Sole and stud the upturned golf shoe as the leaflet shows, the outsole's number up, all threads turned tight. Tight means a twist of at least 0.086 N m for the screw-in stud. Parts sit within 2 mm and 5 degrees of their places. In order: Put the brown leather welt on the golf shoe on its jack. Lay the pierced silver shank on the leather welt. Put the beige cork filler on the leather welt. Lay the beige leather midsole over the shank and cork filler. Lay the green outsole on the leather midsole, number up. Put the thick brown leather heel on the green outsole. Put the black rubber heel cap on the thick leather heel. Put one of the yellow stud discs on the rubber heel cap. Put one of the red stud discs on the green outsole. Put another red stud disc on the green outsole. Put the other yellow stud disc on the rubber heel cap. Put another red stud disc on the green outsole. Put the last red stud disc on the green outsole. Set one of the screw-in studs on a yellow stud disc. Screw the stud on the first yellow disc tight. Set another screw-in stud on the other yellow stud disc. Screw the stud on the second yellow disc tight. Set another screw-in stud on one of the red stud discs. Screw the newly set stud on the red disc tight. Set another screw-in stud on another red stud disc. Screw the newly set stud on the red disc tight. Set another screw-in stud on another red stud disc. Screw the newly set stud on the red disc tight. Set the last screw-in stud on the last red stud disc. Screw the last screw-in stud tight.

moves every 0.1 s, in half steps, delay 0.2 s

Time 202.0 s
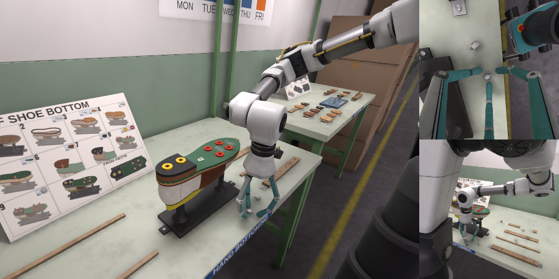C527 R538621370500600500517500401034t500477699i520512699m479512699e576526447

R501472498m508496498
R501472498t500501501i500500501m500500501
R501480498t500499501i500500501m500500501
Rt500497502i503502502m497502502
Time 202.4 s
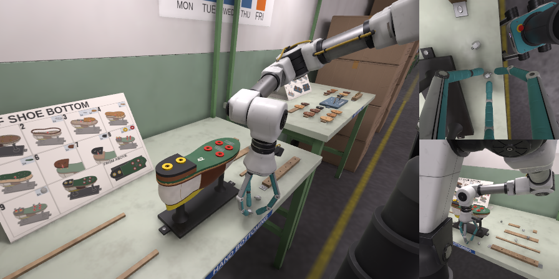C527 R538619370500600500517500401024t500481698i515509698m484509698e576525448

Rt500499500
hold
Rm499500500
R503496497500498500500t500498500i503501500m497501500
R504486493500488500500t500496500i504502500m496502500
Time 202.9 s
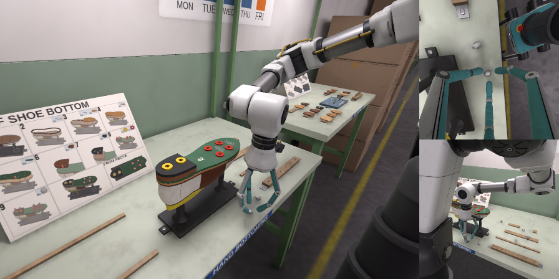C527 R538616370500600500517500401029t500479699i518511700m482511700e575524448

R508476490502474501500e490478505
R512472483501456503500e483472501
R518476476503442503500e478472497
R519482473503432503500e477474494
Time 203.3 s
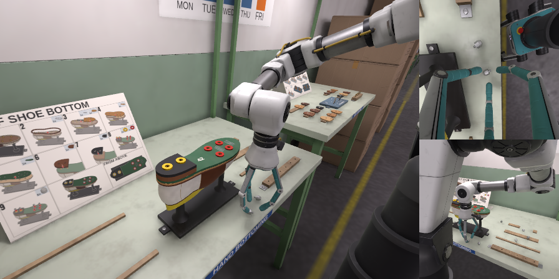C527 R539613369499600500529501404037t500475699i522512700m478513700e574521448

R516486478503426503500e477474494
R500490494503424503500e483468501
R486494510503424503500e489464507
R474498521503428503500
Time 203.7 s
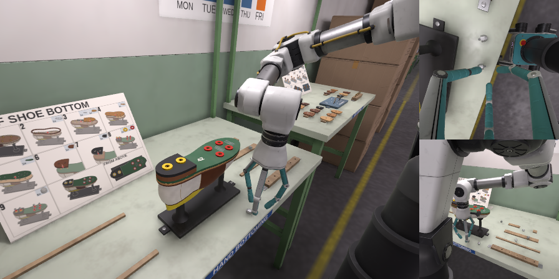C527 R542611366497600501561503421038t500475699i522512700m478513700e570518447

R474504523504434501500
R477512520504446501500
R485520514504460501500
R491516508
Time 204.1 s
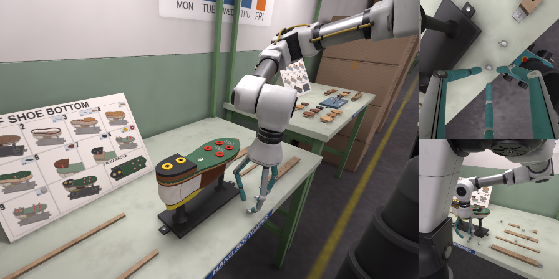C527 R538611369495600501588505453038t500475699i522512700m478513700e568512448

R497508503502490501500
hold
hold
hold
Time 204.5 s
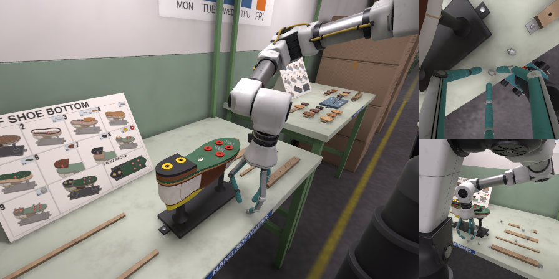C527 R536614371494600502594506466038t500475699i522512700m478513700e568512448

R499506496503510503500t500505500i495497500m505497500
R499514496504520506500
R499522496506522506500i496498500
R501526498505516504500t500504499i494497498m506497498
R501528498t500501500i500500499m501500500
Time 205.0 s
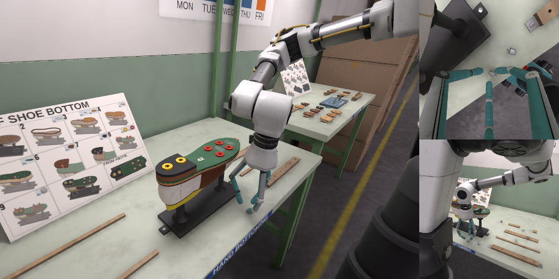C527 R536615371493600504591508460028t500479699i518510700m482510700e568513447

R501528498502504501500i501500500m499500500
R501520498
R501510496i501501501
hold
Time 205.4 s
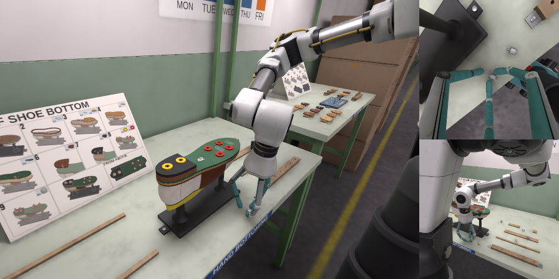C527 R535620371492599506589510455025t500481699i517509699m484509699e568516445

Rt500502500i498499500m501500501
Rt500508500i493496500m506497501
Rt500501500i497499500m502499500
Rt500505499i493496498m507496498
Rt500504498i493497497m507497497
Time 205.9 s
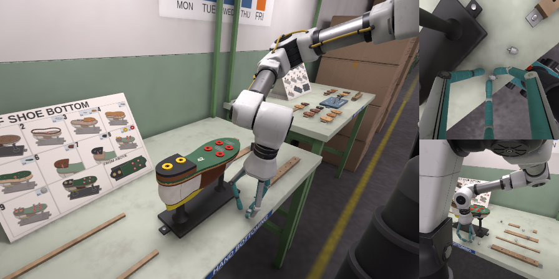C527 R535621371492599506589510455018t500485699i514507699m486508699e568517445

Ri493496498m507497498
hold
Rt500501500m506498499
hold
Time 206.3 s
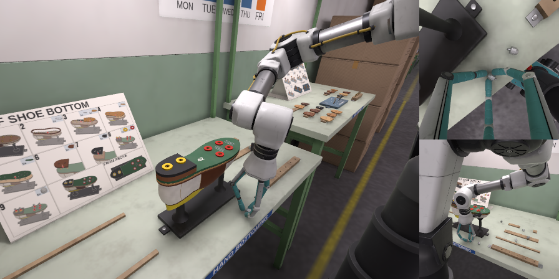C527 R536621371492599506589510455012t500489698i512506699m488505698e568517445

hold
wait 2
R509498492
R518496485e498498499
R523498482e497500497
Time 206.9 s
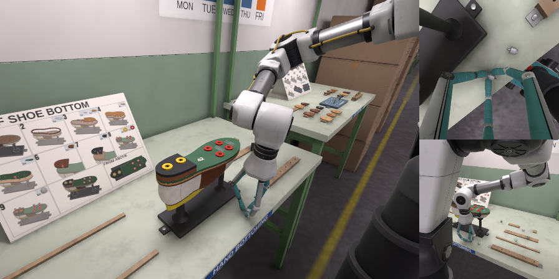C527 R536621371492599506589510455011t500490698i512505699m488505699e568517445

R518500483i494499498
R512500489t500497501i497501499m503501499
Rt500492501i502504500m498504500
Rt500489502i506506501m494506501
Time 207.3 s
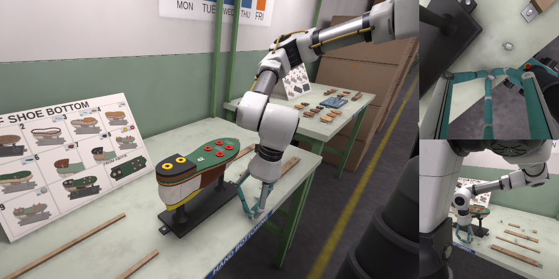C527 R539621368492599506589510455011t500490698i512505699m488504699e567517444

Rt500492501m494506501
Ri506504501m494505501
Rm495504501
R501490498i504502500
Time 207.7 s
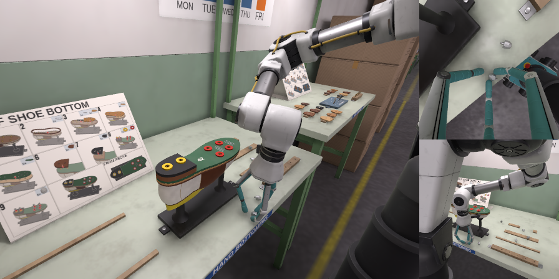C527 R539621368492599506589510455025t500480699i516509699m484509699e567517444

R501480498m496503501
R501472498i500501500m498501501
R501472498i498499500m501499500
R501480498m502498500
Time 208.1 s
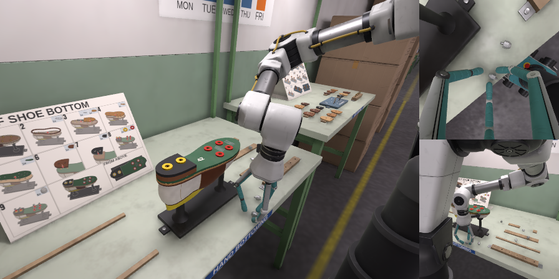C527 R539620368492599506589510455033t500479699i521512699m480512700e567517444

hold
hold
hold
R501482498496500494500t500497500i502501500m498501500
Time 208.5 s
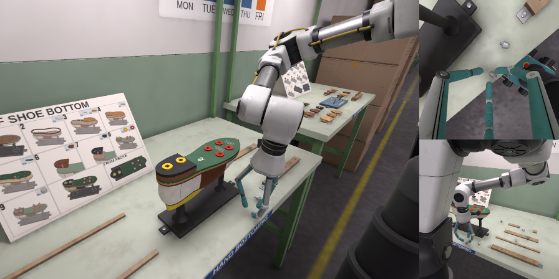C527 R539616368492599506589510455031t500479699i519511699m481511700e567515445

R502470501492500491500t500496500i503502500m497502500
R502476507489500488500
R504496508491500489500
R504506506494500492500
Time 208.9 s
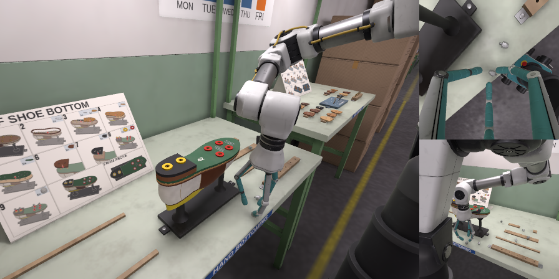C527 R539613368496600503589505455037t500475699i521513699m478513700e568513447

hold
hold
hold
R497508495500508500500t500505500i496497500m505497500
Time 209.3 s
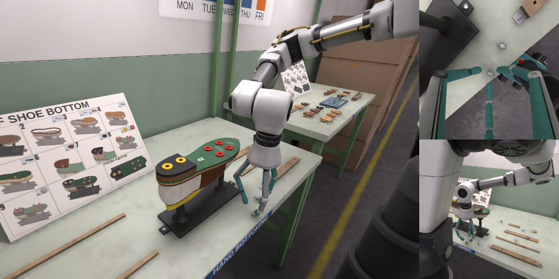C527 R540614369500600500589500455038t500475699i522513699m478513700e569514448

R494518494500516500500
R494526494500516500500t500501500i500499500m501499500
R497528495500510500500t500505499i494497498m507496498
R499528496t500501500i499500500m501500500
R501524496
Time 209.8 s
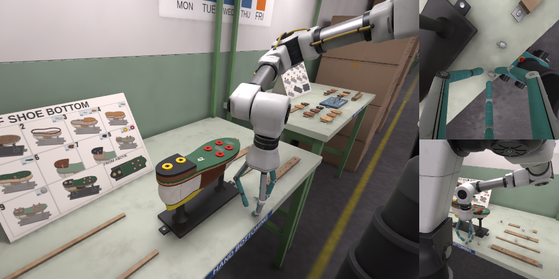C527 R539617369500600500586500448030t500478699i519511699m481511700e570517447

R501516498i501501501
hold
hold
Rt500503500i498499500m503498500
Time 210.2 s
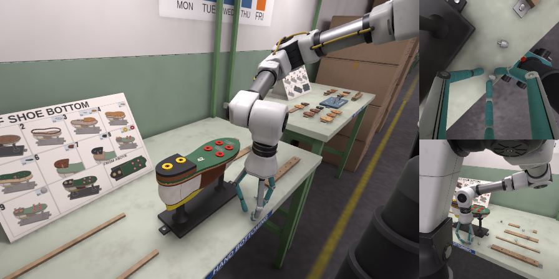C527 R539621369500600500585500448026t500480699i517510699m483510700e570519446

Rt500508500i493496500m505497500
Rt500510500i491495500
Rt500505500i496497500m504497500
Ri498499499m503498499
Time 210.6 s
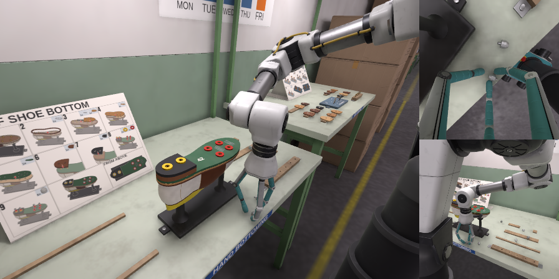C527 R539621369500600500585500448018t500486699i513508699m486508700e570519446

Rt500502498i494497497m508496497
Rt500503498i493497497
Rt500504499i492496498m509496498
Ri492497498m508497498
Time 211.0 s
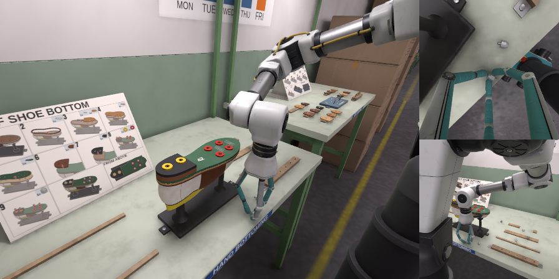C527 R539621369500600500585500448012t500490698i512506699m487506699e570519446

hold
hold
R501492498e497490503
R501482498
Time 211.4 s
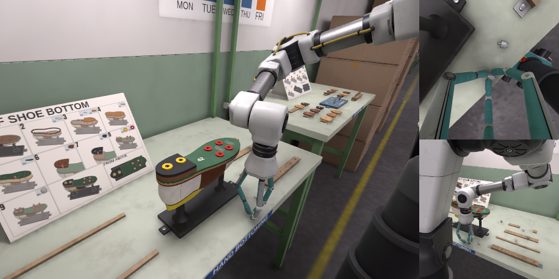C527 R539621369500600500585500448011t500491699i512505699m488505699e570519446

R499470496
R501466496
R501472498
Rt500503499
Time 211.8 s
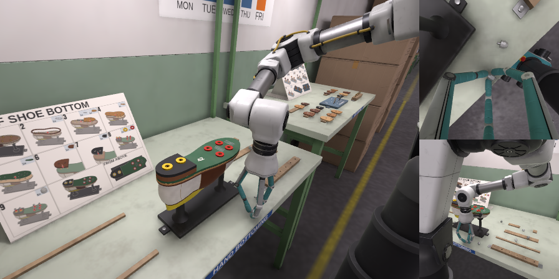C527 R539619369500600500585500448011t500491699i512505699m487505699e569517447

hold
hold
Rm508498497
R501494496
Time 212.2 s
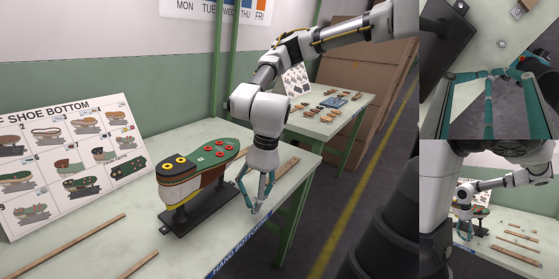C527 R539616369500600500585500448010t500491699i512505699m487505699e569515447

R499474497498494499500
R499446497492486499500
R496414501483466501500
R493394502472448501500
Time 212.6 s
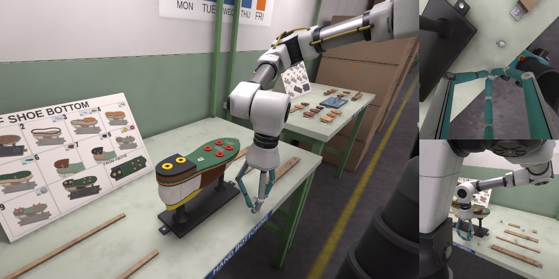C527 R539614369500600499586500449010t500491699i512505699m488506699e569515448

R489386503467434504500
R485388501462428507500
R479394500460424512500
R473402500459424516500
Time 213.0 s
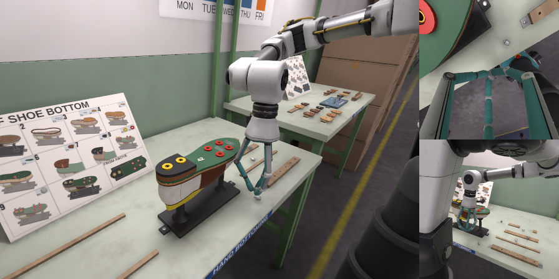C527 R537594368502598482598495483010t500491699i512505699m488506699e577504458

R467408498458426520500i491498497m508498498
R463414496458428524500
R456422494457430530500
R448430491455432534500
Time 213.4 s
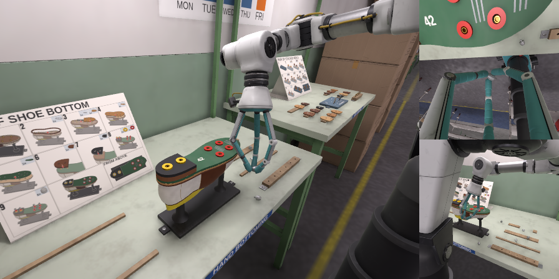C527 R532578367505591460596507526010t500492698i512506699m487506699e585502464

R439440488456434538500e509530497
R431448486455436540500t500502499
R421460483455438546500
R416472481455442548500
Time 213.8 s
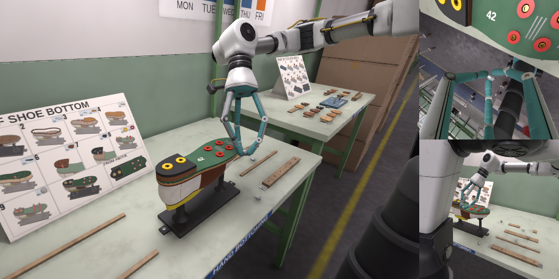C527 R524567365507581442579531553010t500492698i511506699m487506699e587506464

R408484480455446553500
R402494479455450555500m509499498
R395500474454454558500
R389506472455458559500
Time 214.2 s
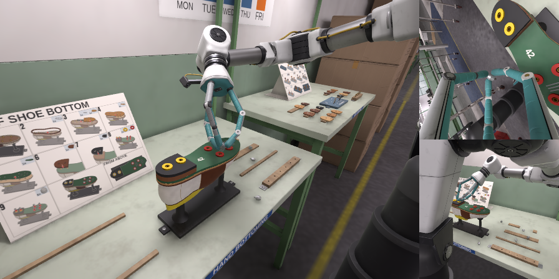C527 R507561360510563423540568561010t500492698i511506699m487506699e580517455

R385514471461466557500m509498497
R392524471468474546500
R421538476479486531500
R454546485
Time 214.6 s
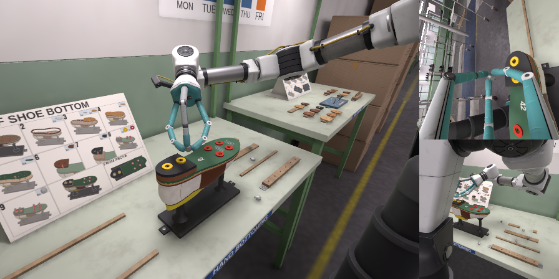C527 R490561356511547412506588548010t500492698i512506699m487506700e571525443

R483536494
hold
R501504498502500501500
hold
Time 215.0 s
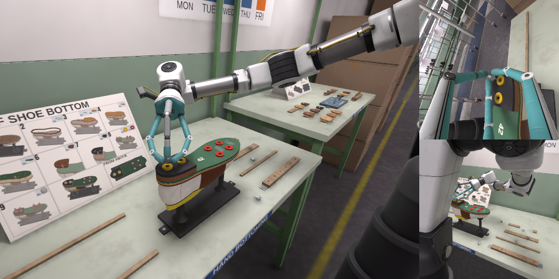C527 R482568354510542410495591542010t500492698i512506699m487506700e563529431

hold
R501504496t500501500i492498498
R503508497i493499498m508499498
R503512497
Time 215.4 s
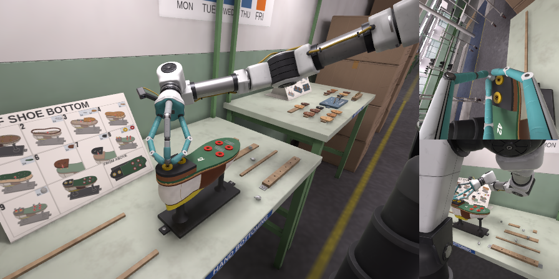C527 R482568354511542410495591542010t500492698i512506699m487506699e563529431

R501510496t500501500i493499498m507499498
R501508496t500500499
R501506496t500499500i494499498
R503504499
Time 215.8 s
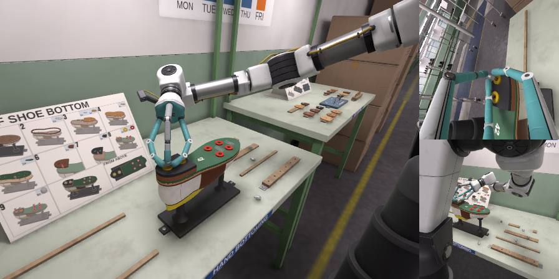C527 R482570354511542410495591542011t500491699i512506699m487506700e563530430

R502502501m506499498
R501502504t500501500
R500502506t500502500i494499499m505498499
R500500506m505499499
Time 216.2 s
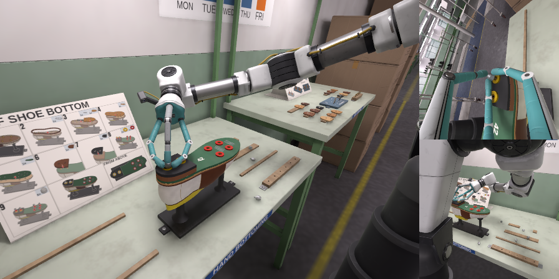C527 R482571354511542410495591542011t500490699i512505699m488505699e563530430

R500500506m505500499
R499500508t500502499
R499500510i495500499m504501499
Rt500501500i498500500m501500500
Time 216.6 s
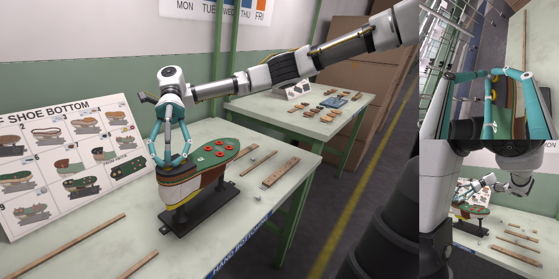C527 R482571355511542410495591542011t500490699i512504700m488504700e563530430

Rt500500501i501500500m499500500
Rt500499500i501501500m499501500
Rt500499500i502501500m498502500
R503498497t500498499i502502500m497503500
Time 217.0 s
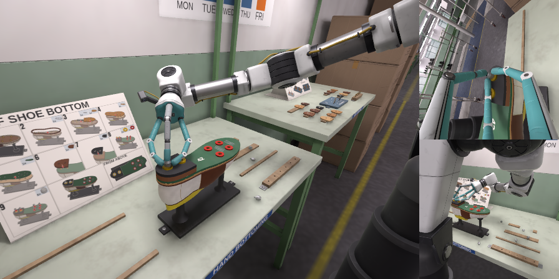C527 R482571357511542410495591542014t500488700i513505700m487504700e563529430

Rt500498499i503502499m496503500
Rt500498499m496504500
Rt500499500i502501500m497503500
Ri500500501
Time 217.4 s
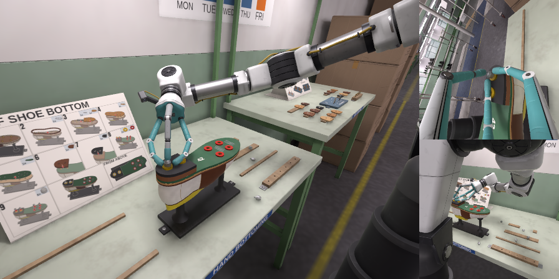C527 R482571357511543410495591542020t500485699i516507699m484505699e563529430

R501498496502500501500t500496500i502502500m495506501
R502492494516498503500t500496500i501502500m495507501
R501486492532496504500m496508501
R502480488550490508500t500498501i500501500m497508501
R499478485561484512500m498507501
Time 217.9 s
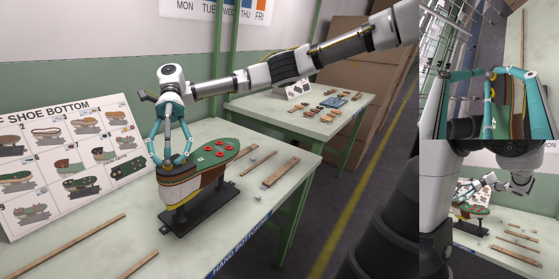C527 R482571356511549414494587549027t500481699i518509700m481509699e562527432

R500480481567474513500i499501500m499504501
R498482480568468516500t500502500i498500500m501501500
R499486483565460519500t500503499i497499499m502499499
R499490483562454522500t500505499i495497499m504497499
